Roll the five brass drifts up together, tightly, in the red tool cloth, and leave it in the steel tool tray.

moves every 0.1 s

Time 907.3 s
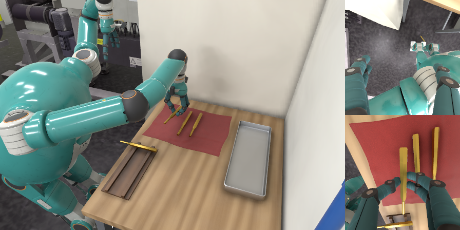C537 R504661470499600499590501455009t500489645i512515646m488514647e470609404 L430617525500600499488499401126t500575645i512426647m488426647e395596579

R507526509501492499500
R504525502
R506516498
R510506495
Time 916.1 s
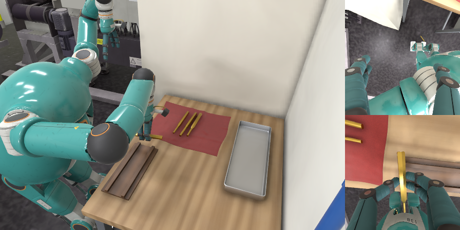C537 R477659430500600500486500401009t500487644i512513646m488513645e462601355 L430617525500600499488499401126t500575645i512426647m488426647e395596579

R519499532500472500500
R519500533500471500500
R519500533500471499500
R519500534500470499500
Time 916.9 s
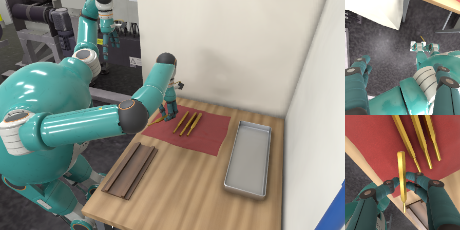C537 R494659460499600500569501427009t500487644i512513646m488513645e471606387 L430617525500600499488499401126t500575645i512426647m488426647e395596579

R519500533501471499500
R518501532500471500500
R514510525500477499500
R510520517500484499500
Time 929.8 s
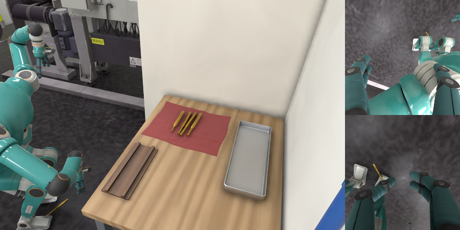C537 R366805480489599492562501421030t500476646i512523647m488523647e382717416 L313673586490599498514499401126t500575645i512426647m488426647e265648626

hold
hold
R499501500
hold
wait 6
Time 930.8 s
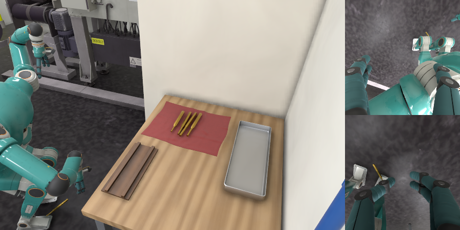C537 R366805480489599492562500421030t500476646i512523647m488523647e382717416 L313673586490599498514499401126t500575645i512426647m488426647e265648626

R492510507499498501500t500499500i500501500m500501500
R483520514498496501500
R478526517498495501500
R476528519499494501500
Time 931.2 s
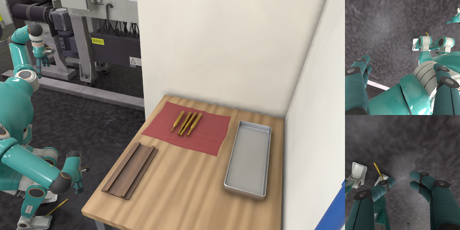C537 R360813485488599489566500425031t500475646i512524647m488524647e381724424 L313673586490599498514499401126t500575645i512426647m488426647e265648626

R475529520499493502500
R475529521499494502500
R474530520498494501500
R474530518499494501500
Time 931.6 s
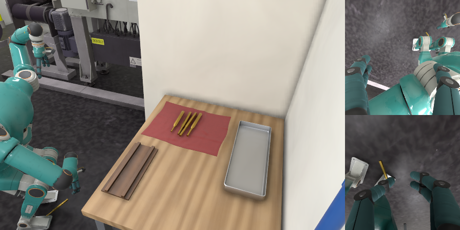C537 R348826494487598485573500431032t500475646i512524647m488524647e375735437 L313673586490599498514499401126t500575645i512426647m488426647e265648626

R474531515499495501500
R473532512499497501500
R472532510500498500500
R471532506
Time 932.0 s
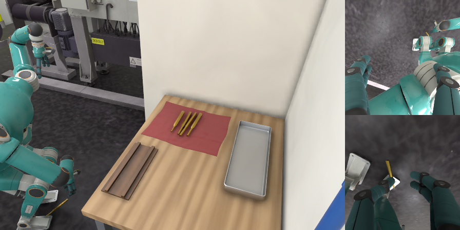C537 R336840499486598483576500436032t500475646i512524647m488524647e365744448 L313673586490599498514499401126t500575645i512426647m488426647e265648626

R471532504
R472531503
R478525502
R484519501
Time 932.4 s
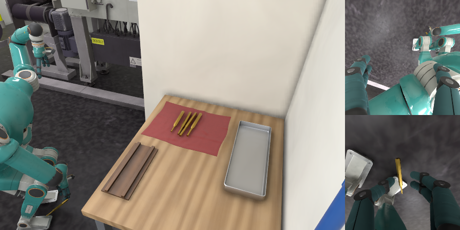C537 R325852501486598483577500436032t500475646i512524647m488524647e353751454 L313673586490599498514499401126t500575645i512426647m488426647e265648626

R491510501
R497503500500499500500
hold
R500500500
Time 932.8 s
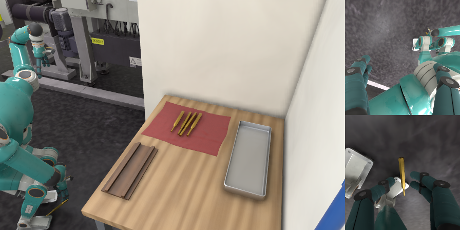C537 R322856501486598483577500436032t500475646i512524647m488524647e351752455 L313673586490599498514499401126t500575645i512426647m488426647e265648626

hold
Re505497504
Re508494508
Rt500502500i500498500m500497500e509493510
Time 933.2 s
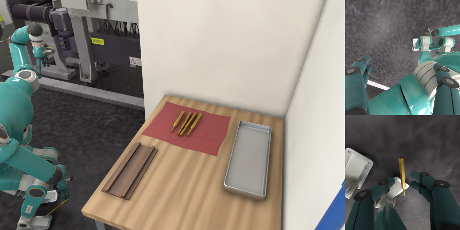C537 R322856501487598483577500436032t500475646i512524647m488524647e352751457 L313673586490599498514499401126t500575645i512426647m488426647e265648626

R498505498502500499500t500502499i500498499m500497499
R494511495505499496500t500509497i500493498m500492498
R492514494505498496500t500504500i500496500m500496500
R494514495504499497500t500507499i500495499m500494499
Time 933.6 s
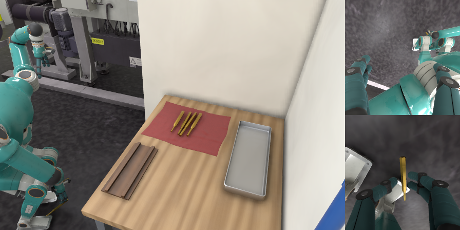C537 R319860499491599489578500438020t500481644i512519646m488518646e351752456 L313673586490599498514499401126t500575645i512426647m488426647e265648626

R497512497t500497502i500501501m500501501
R499511498t500499501i500500501
R499510499m500502501e494501506
R499508499e497499508
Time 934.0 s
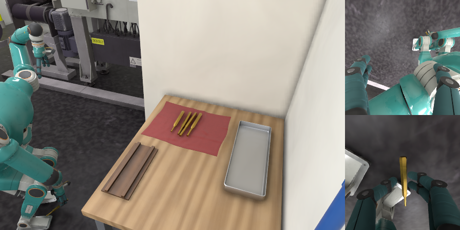C537 R319865499492599490578500437021t500480646i512519647m488519647e348753457 L313673586490599498514499401126t500575645i512426647m488426647e265648626

R500505500
hold
hold
Rt500502500i500497500m500497500
Rt500505500i500494500m500494500
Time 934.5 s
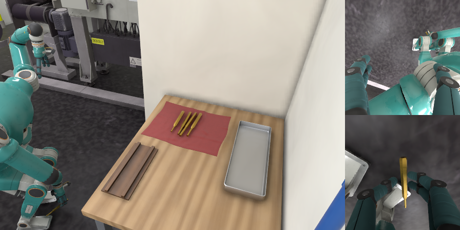C537 R318866498492599490578500437019t500481646i512518647m488518647e347753458 L313673586490599498514499401126t500575645i512426647m488426647e265648626

Rt500505500
Rt500505500i500494500m500494500
Rt500505500i500500499m500494500
Rt500505500m500494500
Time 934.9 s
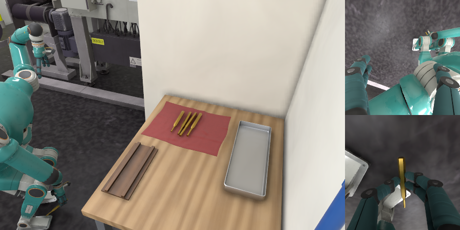C537 R319866498492599490578500437008t500487646i512513647m488511647e347753458 L313673586490599498514499401126t500575645i512426647m488426647e265648626

Rt500505500m500494500
R500501500t500504498i500497499m500496498
Rt500505497i500495499m500494497
Rt500506497i500493499m500493497
Rm500494498
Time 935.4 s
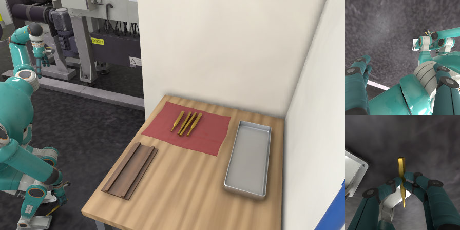C537 R319866498492599490578500437001t500491644i512511646m488508646e347753458 L313673586490599498514499401126t500575645i512426647m488426647e265648626

hold
Rt500503499
hold
R500501501
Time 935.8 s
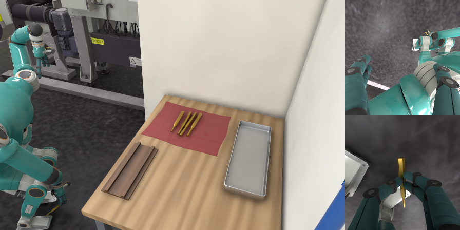C537 R319866498492599490578500437000t500492644i512510646m488508647e347753458 L313673586490599498514499401126t500575645i512426647m488426647e265648626

R504501504500501500500
R508501507500503500500
R510501509500504500500
R512501510500505499500
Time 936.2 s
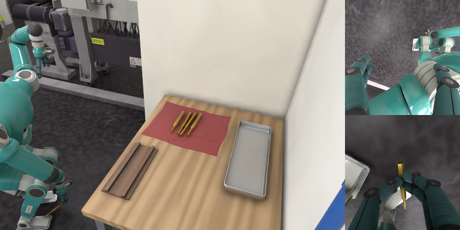C537 R321866501491599490576500435000t500492644i512508645m488506646e347753460 L313673586490599498514499401126t500575645i512426647m488426647e265648626

R513501510500505499500
R514501509500505500500t500503499
R515502509500505499500
R514502509501505499500
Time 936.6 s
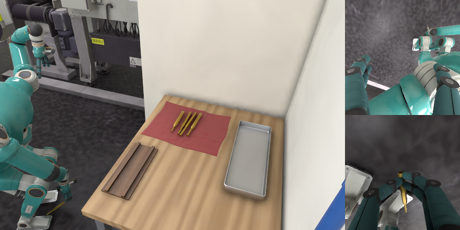C537 R326866506491599491571500429000t500492644i512507645m488506646e347752463 L313673586490599498514499401126t500575645i512426647m488426647e265648626

R513501509500505500500
R514501508500505500500
R514501508500505499500
R513500509500505500500t500502499i500499499m500497499
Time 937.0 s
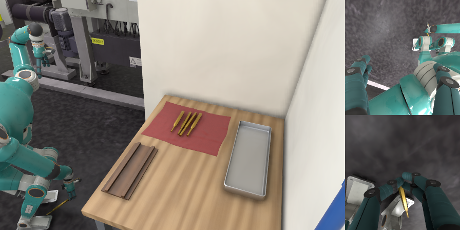C537 R332866509491599491566500425000t500494644i512507645m488505646e347752465 L313673586490599498514499401126t500575645i512426647m488426647e265648626

R513500509500505500500t500503499i500498499
R510500506500504500500t500504498i500497499m500496498
Rt500504498
R501500500t500505498i500497499m500495498
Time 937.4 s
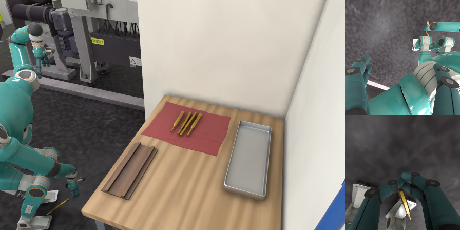C537 R336866512490599492561500421000t500495643i512506645m488504645e346751468 L313673586490599498514499401126t500575645i512426647m488426647e265648626

Rt500505498i500497499
R499498499500499500500t500501500i500500501m500498499
R496491497500496500500t500498501i500502501m500500501
R494485494500493501500
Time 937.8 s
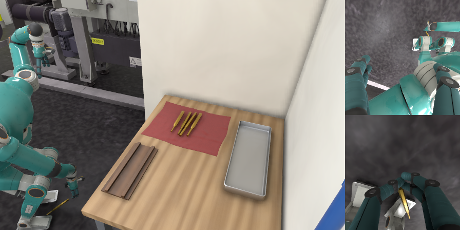C537 R335864511490599492563500422000t500495643i512506645m488504645e348751466 L313673586490599498514499401126t500575645i512426647m488426647e265648626

R494484493499493501500
R494487494499494501500t500505498i500496499m500495498
R497493497t500513494i500491496m500490495
Ri500490496m500489495
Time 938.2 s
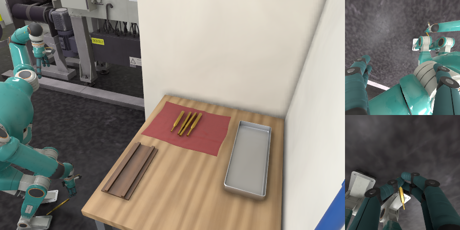C537 R333859509490599490569500428000t500495644i512506645m488503646e354749462 L313673586490599498514499401126t500575645i512426647m488426647e265648626

R500500500500500500500t500508496i500494497m500492496
Rt500501500i500499500m500497499
Rt500498501i500502501m500500501
Rt500497502i500503502m500502501
Rt500487505i500513505m500514505
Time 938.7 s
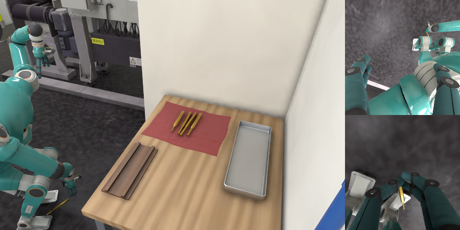C537 R333859509490599490569500428000t500495644i512506646m488504647e354749462 L313673586490599498514499401126t500575645i512426647m488426647e265648626

Rt500463509i500526507m500536507
Rt500446505i500551504m500550505
Rt500448499i500549500m500558496
Rt500465494i500536497m500538494
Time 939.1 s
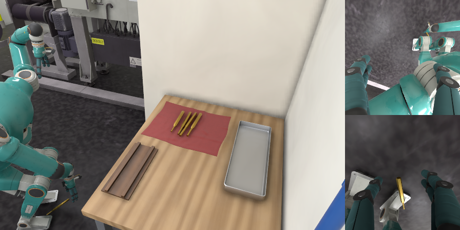C537 R333859509490599490569500428098t500441651i512555652m488558652e354749462 L313673586490599498514499401126t500575645i512426647m488426647e265648626

Rt500479494i500526494m500524493
Rt500488496
hold
Rt500496498
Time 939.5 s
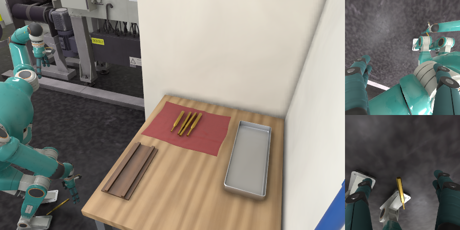C537 R333859509490599490569500428126t500426646i512573647m488573647e354749462 L313673586490599498514499401126t500575645i512426647m488426647e265648626

Rt500505499i500496499m500494500
Rt500512500i500489500m500488500
R499500500t500513500i500489500m500488500
Rt500511500i500490500m500489500
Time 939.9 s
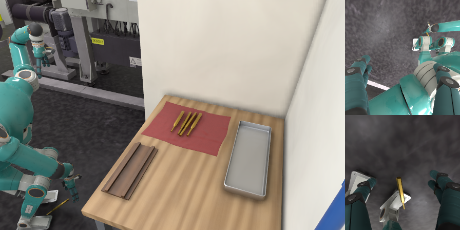C537 R333859509490599490569500428111t500435646i512564647m488562647e354749462 L313673586490599498514499401126t500575645i512426647m488426647e265648626

R498501499t500507500i500490500m500489500
R498501498t500505500i500490500m500489500
R498500498t500505500i500490500m500489500
R498500499t500506499i500490499m500489497
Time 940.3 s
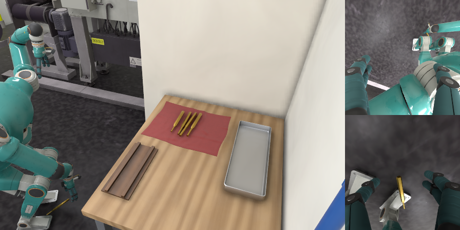C537 R333859508490599490570500428091t500443646i512553647m488550647e354749462 L313673586490599498514499401126t500575645i512426647m488426647e265648626

R497501498499499501500t500507500i500490497m500489493
R497501498t500508500i500489493m500488488
R497501498t500509499i500487487m500488486
R496500498500499500500t500509495i500488486m500489490
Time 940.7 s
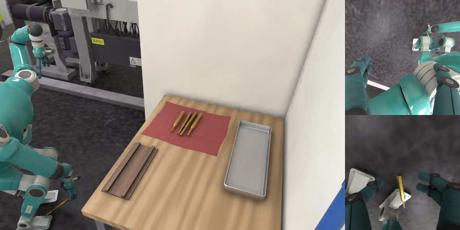C537 R331859507489599489570500429064t500454645i512536638m488533634e353749462 L313673586490599498514499401126t500575645i512426647m488426647e265648626

R496500497t500509492i500489490m500489495
R496501497t500509489i500490495m500490498
R495502496499499501500t500512488i500490499m500495500
R494501496t500510491i500495500m500495500
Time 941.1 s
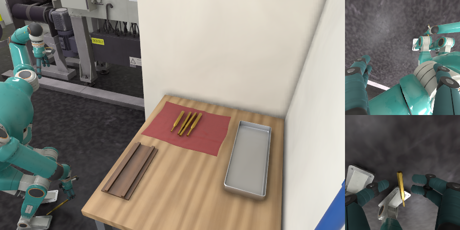C537 R329860506489599488571500430039t500467632i512524631m488523631e353750461 L313673586490599498514499401126t500575645i512426647m488426647e265648626

R494501496t500508495i500496500m500498500
R494501496499499500500t500506499
R494501496499499501500t500505500
R493501496499499501500t500505500
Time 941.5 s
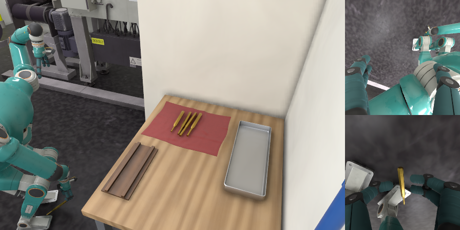C537 R326860504488598487572500431031t500474630i512522631m488522631e352750461 L313673586490599498514499401126t500575645i512426647m488426647e265648626

R492502495499499501500t500505499i500499499m500498499
R492502495499498501500t500501500i500499500m500499500
R493501495t500501499i500498499m500498499
R493501496500499501500t500500501i500500501m500501500
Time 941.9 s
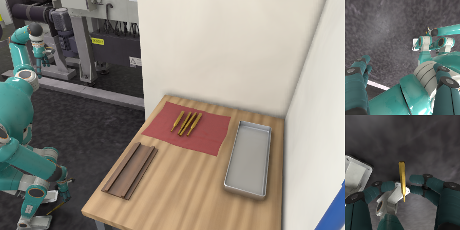C537 R323861502487598486574500432026t500477629i512520630m488520630e351751460 L313673586490599498514499401126t500575645i512426647m488426647e265648626

R494501496499499501500t500501500m500501500
R495501496
R495501497500499500500
R496501497500499500500
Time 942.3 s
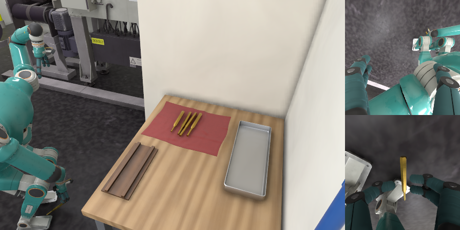C537 R320861500487598485575500433026t500478629i512521631m488521630e350751460 L313673586490599498514499401126t500575645i512426647m488426647e265648626

R497501497
R497501498
R498500499
hold
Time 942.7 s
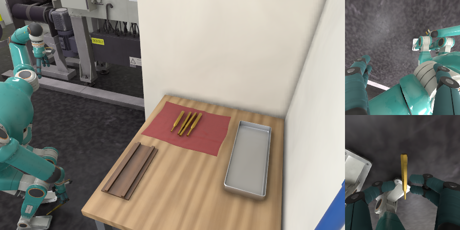C537 R319861500487598485575500434026t500478629i512521631m488521630e350752459 L313673586490599498514499401126t500575645i512426647m488426647e265648626

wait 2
R500500500
Re506494510
Re510489519
R501500501e510488521
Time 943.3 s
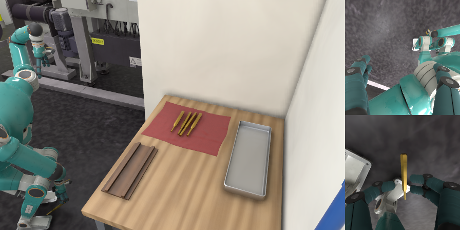C537 R319861500487598485575500434026t500478629i512521631m488521630e352749463 L313673586490599498514499401126t500575645i512426647m488426647e265648626

R501500501e508489520
Re506489521
Re504488521
Re502489520
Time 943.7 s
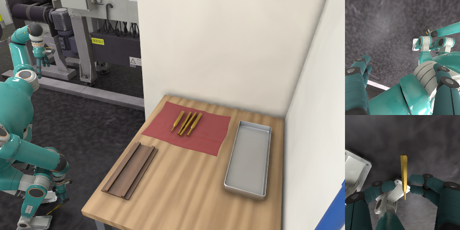C537 R319862499487598485575500434026t500478629i512521631m488521630e355744473 L313673586490599498514499401126t500575645i512426647m488426647e265648626

R498503497
R495508494500501500500
R494513494
R498515497500501500500
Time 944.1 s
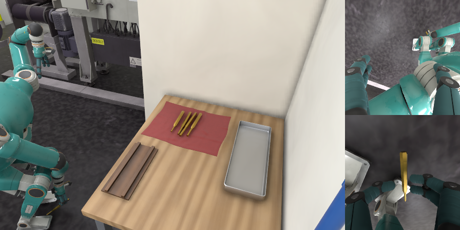C537 R318865498486598485574500433026t500478629i512521631m488521630e352745474 L313673586490599498514499401126t500575645i512426647m488426647e265648626

R499513499
R500510500
R501507500
R502504499e495505495
